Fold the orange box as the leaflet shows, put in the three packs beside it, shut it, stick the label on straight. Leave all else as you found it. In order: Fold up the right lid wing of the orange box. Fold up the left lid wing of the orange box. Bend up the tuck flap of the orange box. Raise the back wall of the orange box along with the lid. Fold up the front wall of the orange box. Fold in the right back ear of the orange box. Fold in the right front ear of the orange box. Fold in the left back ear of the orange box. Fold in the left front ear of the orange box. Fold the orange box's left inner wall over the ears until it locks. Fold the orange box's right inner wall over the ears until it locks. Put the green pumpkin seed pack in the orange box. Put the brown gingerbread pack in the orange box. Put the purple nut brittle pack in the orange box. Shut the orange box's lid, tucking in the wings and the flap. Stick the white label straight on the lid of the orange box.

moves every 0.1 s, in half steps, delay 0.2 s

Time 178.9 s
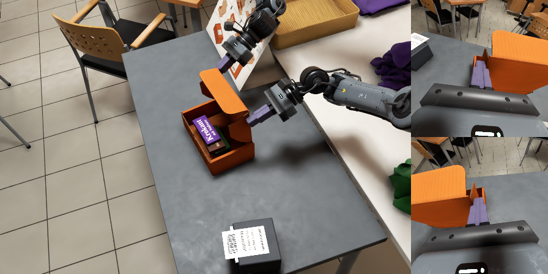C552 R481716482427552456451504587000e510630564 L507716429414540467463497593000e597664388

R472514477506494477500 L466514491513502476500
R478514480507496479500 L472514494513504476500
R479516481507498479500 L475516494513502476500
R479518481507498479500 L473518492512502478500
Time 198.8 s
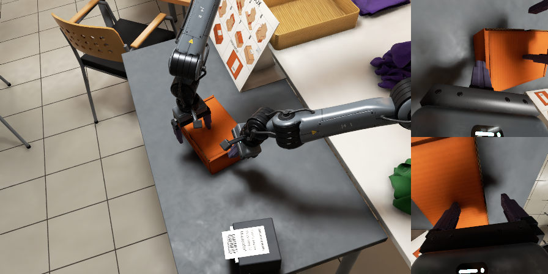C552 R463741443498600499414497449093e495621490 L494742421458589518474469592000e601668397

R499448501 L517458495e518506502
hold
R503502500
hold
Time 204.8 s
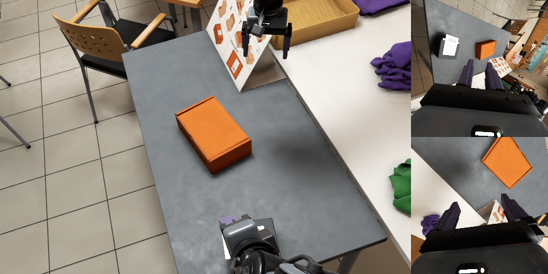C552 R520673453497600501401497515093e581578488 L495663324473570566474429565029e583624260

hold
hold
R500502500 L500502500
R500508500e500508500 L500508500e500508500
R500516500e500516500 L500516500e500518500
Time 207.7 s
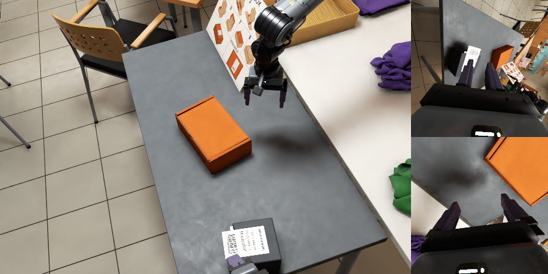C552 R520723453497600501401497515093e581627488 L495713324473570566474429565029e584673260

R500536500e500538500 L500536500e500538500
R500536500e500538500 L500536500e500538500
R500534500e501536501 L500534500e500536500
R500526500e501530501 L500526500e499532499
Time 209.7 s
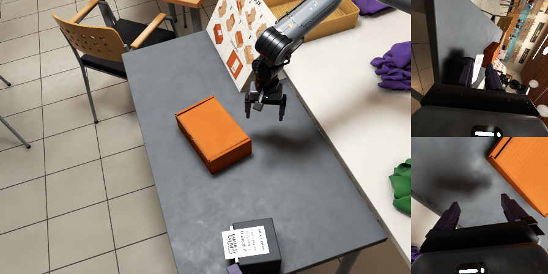C552 R520737453497600501401497515093e581642488 L492736328465538586486407535029e591700260

L487526527532498513500
L484518535522500509500
L481508544
L482504545501500501500
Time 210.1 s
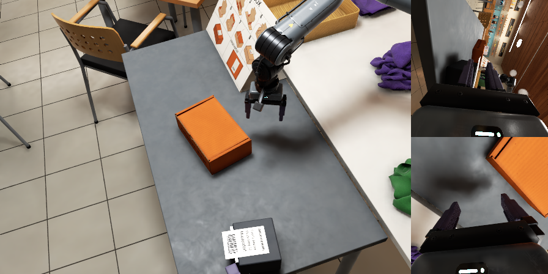C552 R520738453497600501401497515093e581642488 L490742333462510592496400509029e591708268

L491502539
L498502524
L500502508
hold
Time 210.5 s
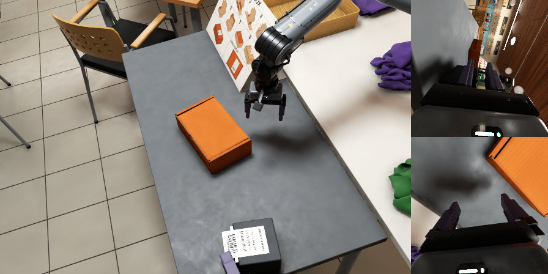C552 R520737453497600501401497515093e581642488 L487743342462505592498400505029e587711275

L499500499500500500471
hold
hold
hold
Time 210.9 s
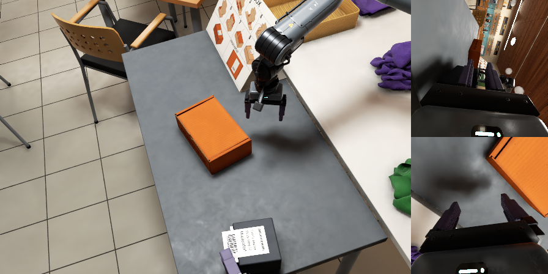C552 R520737453497600501401497515093e581642488 L487743343462505592498400505029e587711275

hold
hold
hold
hold
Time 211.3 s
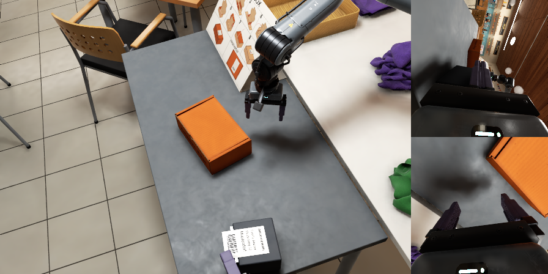C552 R520737453497600501401497515093e581642488 L487743343462505593498400505000e587711275

L503492500
L506478500
L510466502
L513460504
L515460505
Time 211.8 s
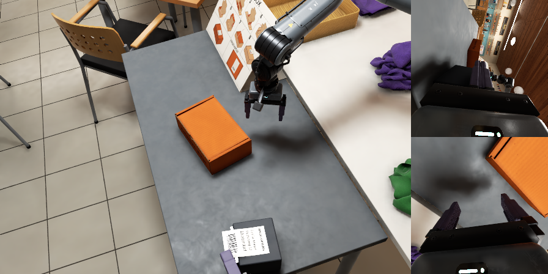C552 R520738453497600501401497515093e581643488 L487741343462505592498400505000e588711274

L517460500
L517458500
L518454502
L514448503504500501500
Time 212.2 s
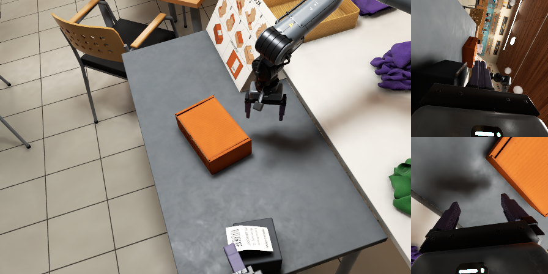C552 R520737453497600501401497515093e581642488 L490732344462505592498400505000e592711270

R497498500500500500489 L506446509507500502500
R484492498499496504500 L491468542504492501500
R469484497497490508477 L479492582501484501500
R465480501496488510500 L474504603501482501500
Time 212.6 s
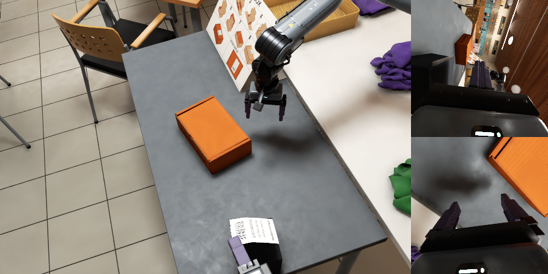C552 R520737453497600501401497515093e581642488 L493721345462503592499400503000e596711267

R463480499496488510465 L474506603501482501500e492546569
R463482497496488510500 L474506600501480501500
R463482494496488510481 L473506599500480500500
R465480495497488508500 L474504600501480499500
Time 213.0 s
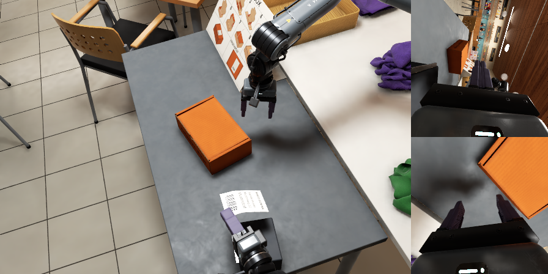C552 R514734453491600498401491508074e581641488 L489720362452502588499400502000e594720279

R463480497497488508488 L474506600501480501500
R465480498496490510500 L474506600501480501500
R466482497496490510488 L476506599500482500500
R465482495497488511500 L477510600500484500500
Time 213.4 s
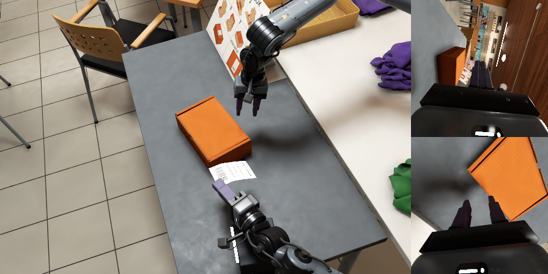C552 R504729451484598493401484498035e580640486 L482722386438501579500400501000e592727296

R465480495497488511489 L476512599500488500500
R463480497496488510500 L477514600500492500500
R463482497496488510488 L479516601
R465482495496490510500 L479518601
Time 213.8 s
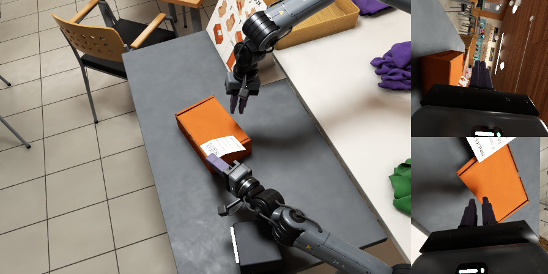C552 R497725450477597489403476491012e580640485 L477723408430500571499400500000e588728316

R468482495497490508500 L480518592
R480488497497494506500 L488510556
L497504517
hold
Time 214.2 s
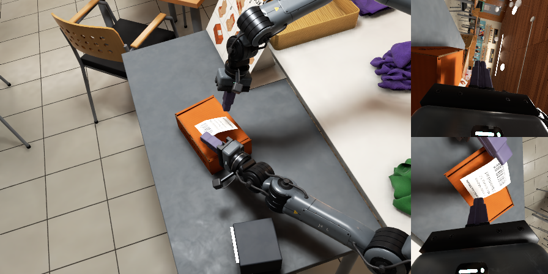C552 R489721450472595484406469483000e579639483 L472727430429500570500400500000e582722335

hold
L500500500
hold
R499500501 L499500501
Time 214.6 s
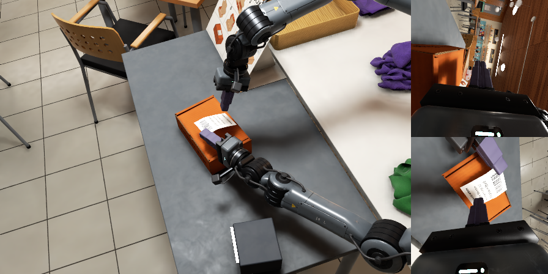C552 R488721449471594483407468483000e579639483 L472728432429500570500400500000e581721337

R499500501 L499500501
hold
hold
hold
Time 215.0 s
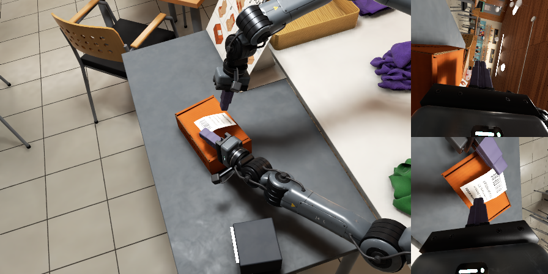C552 R488720450471594483407468483000e579639483 L471727433429500570500400500000e581720337

R497526500 L500526503
R497552500500498500500 L503550506
R499564501 L503544503
R497558503 L500526500
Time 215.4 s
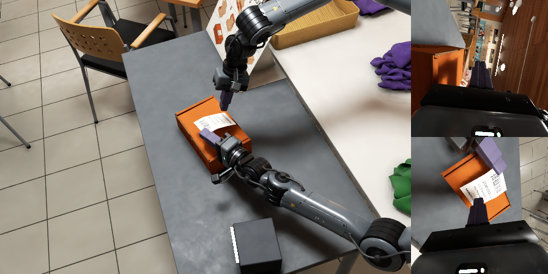C552 R488722450471594483407468483000e578641483 L471730433429500570500400500000e581720338

R499534501 L496516499
R500514500 L496516499
R501526501 L497510500
R501546501
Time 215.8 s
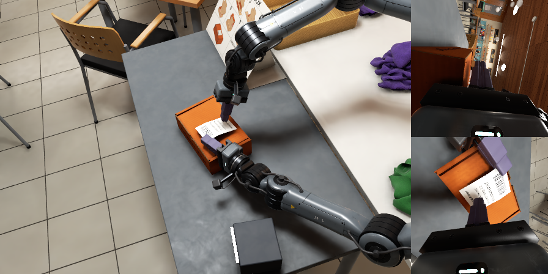C552 R487734450471594482407468482000e577647482 L471737433429500570500400500000e581719340

R503540500
R503522500 L500500497500498500513
R503510503
hold
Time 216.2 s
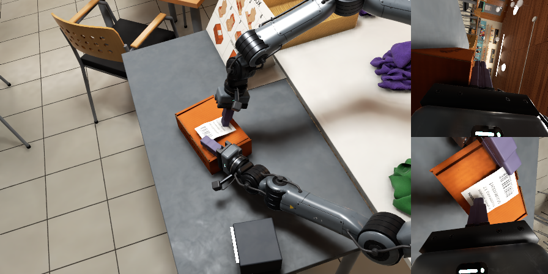C552 R488741450471594482407468482000e576651482 L471738433429500570500400500000e580719341

hold
hold
L500508497500500500500
hold
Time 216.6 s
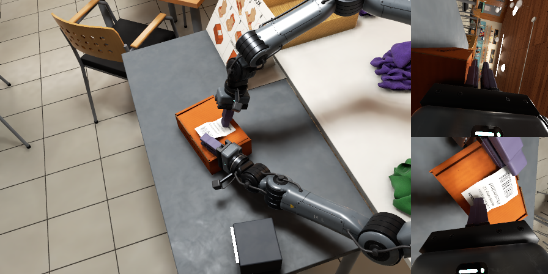C552 R487741450471594482407468482000e576651482 L471737434428500570500400500012e581719341

hold
hold
hold
L487508490
L473506481500500500504
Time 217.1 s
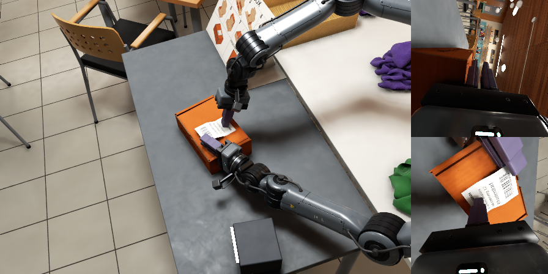C552 R487741450471594482407468482000e576651482 L471737434428500569500400500012e581719341

L464498468
L465484461501500501518
L477450459501502501500
R503506503 L487424460
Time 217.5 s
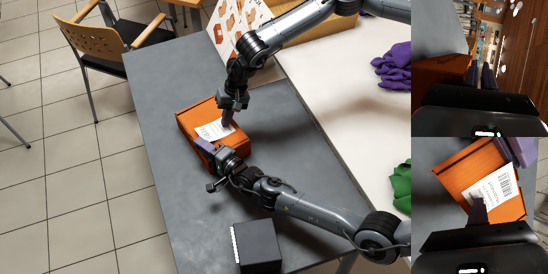C552 R487741450471594482407467482000e576651482 L465736429428501569499400501013e578717340

R501486501 L495448472
R494468497
R468474484
R447498471 L500498503
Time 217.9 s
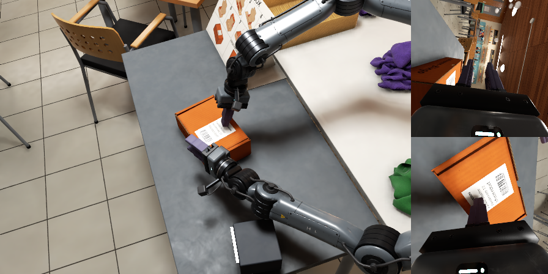C552 R487739450471594482407468482000e576650482 L462725422428501570500400500030e576717332

R459518472
R486524488
R504524501
R507518507
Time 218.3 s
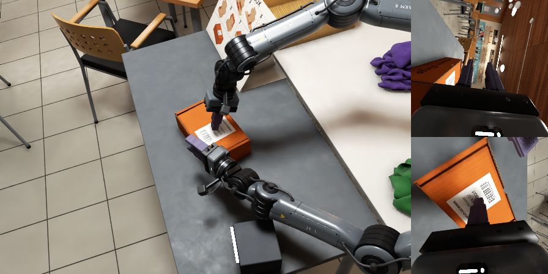C552 R479739445471594482407468482000e571652471 L462725422428500570500400500030e576717332

R503510503
R503506503
R501488501
R494470497
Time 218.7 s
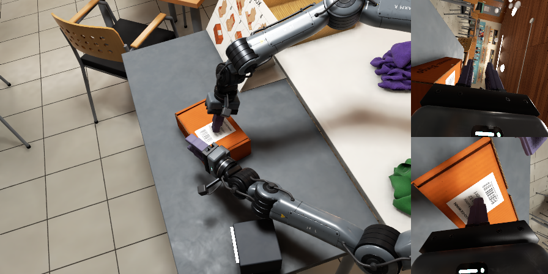C552 R480741445471594482407468482000e571653472 L462725422428500570500400500030e576717332

R465476481
R443498467
R459516470e479530418
R487524487e493516467 Le504502507
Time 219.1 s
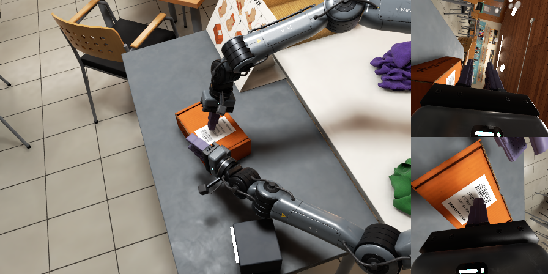C552 R475738443471594483407468482000e570652467 L463725423428500570500400500030e576717332

R501524507
R506520509
R503512503
hold
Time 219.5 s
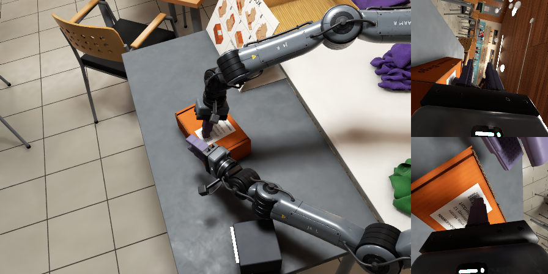C552 R472742441471594482407468482000e567658455 L463725423428500570500400500030e576717333

hold
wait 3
L503502497
hold
hold
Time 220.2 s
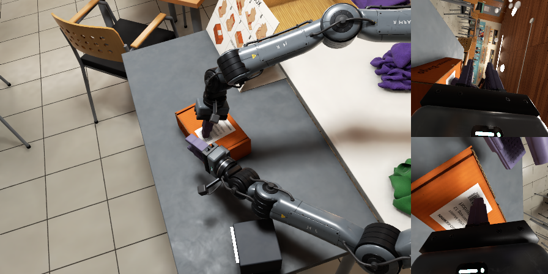C552 R471742441471594483407468482000e567657456 L462725422428500570500400500030e576717333

hold
R503470500
R503432500500500500528 L504498499500500500520
R504420504500500500500 L509480497
R507430507500500500540 L513462493500500500540
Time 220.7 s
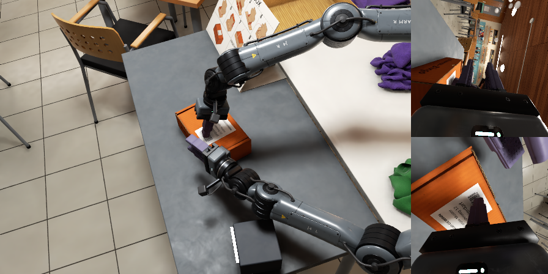C552 R472741441471594483407468482000e567656457 L462725422428500570500400500030e576717333

R511436506499500499540 L519456490
R513440504499500499540 L519460490
R511440506500500500537 L511476495
R510442507
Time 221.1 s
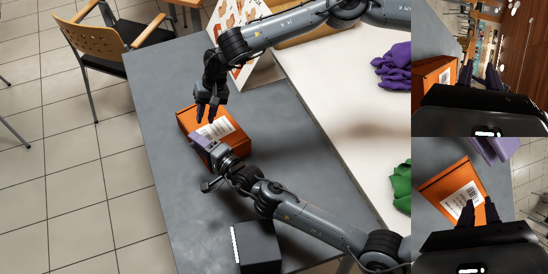C552 R473723442471594482407468482033e569644462 L466718421428500570500400500038e578720330

R504464504
R503490500
hold
hold
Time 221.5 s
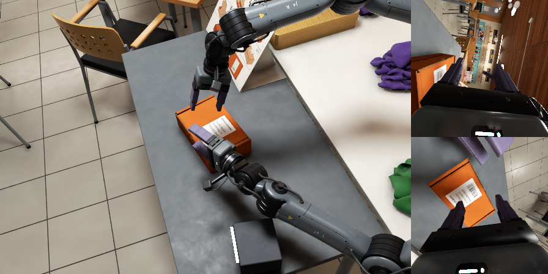C552 R475712443470594483407468482070e571637464 L467715420428500570500400500070e579720328

hold
hold
L499498501
R500502497
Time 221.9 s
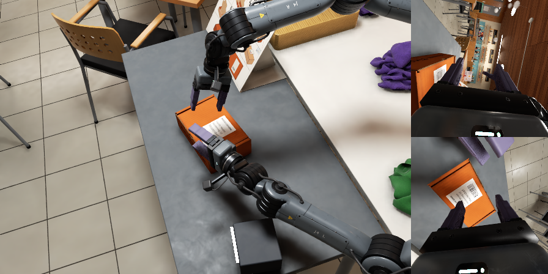C552 R475712443471594482407468482070e571637464 L467715420428500570500400500070e579720328

hold
hold
hold
hold
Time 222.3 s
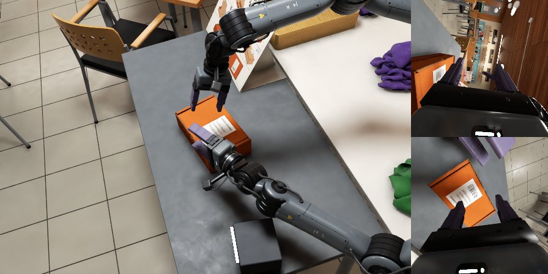C552 R475712443471594482407468482070e571637464 L467715420428500570500400500070e579720328

hold
hold
hold
hold
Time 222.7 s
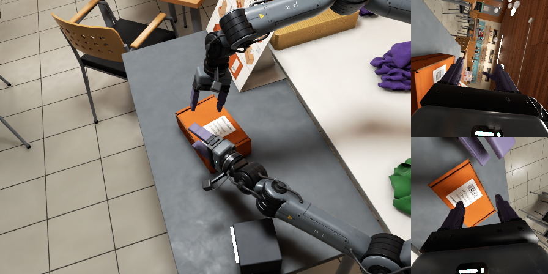C552 R475712443471594482407468482070e571637464 L467715420428500570500400500070e579720328

hold
hold
hold
hold
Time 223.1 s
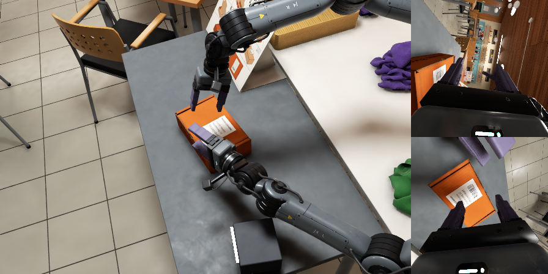C552 R475712443471594482407468482070e571637464 L467715420428500570500400500070e579720328

done
